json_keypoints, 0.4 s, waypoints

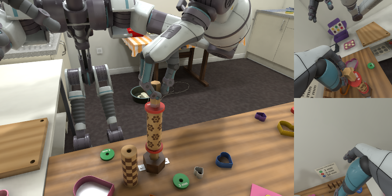R 652 -79 467, 35 69 -63, 90 -43 4, 119, tips 21 -14 152, 30 130 154, 6 130 155. L 641 171 302, 1 0 -100, -22 97 -1, 10, tips 21 -43 152, 33 -76 155, 9 -72 154. Camera 1022 5 539, -80 28 -54, 32 95 1
{"right": {"points": [609.7, -161.9, 542.3, 589.4, -49.3, 464.0, 715.0, -108.6, 469.4], "thumb": [21.3, -13.6, 151.9], "index": [29.9, 129.6, 153.6], "middle": [5.7, 130.2, 154.5]}, "left": {"points": [639.5, 171.6, 421.9, 637.2, 185.9, 301.8, 644.0, 156.2, 302.0], "thumb": [21.1, -43.1, 152.2], "index": [33.3, -75.9, 154.9], "middle": [9.2, -71.8, 153.6]}}

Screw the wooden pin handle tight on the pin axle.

{"right": {"points": [609.2, -162.0, 542.5, 588.9, -49.4, 464.2, 714.5, -108.7, 469.7]}, "left": {"points": [637.9, 172.1, 421.1, 640.4, 188.9, 301.1, 636.1, 155.1, 301.1], "thumb": [21.0, -40.3, 153.6], "index": [33.4, -75.4, 155.1], "middle": [9.2, -76.2, 154.6]}}
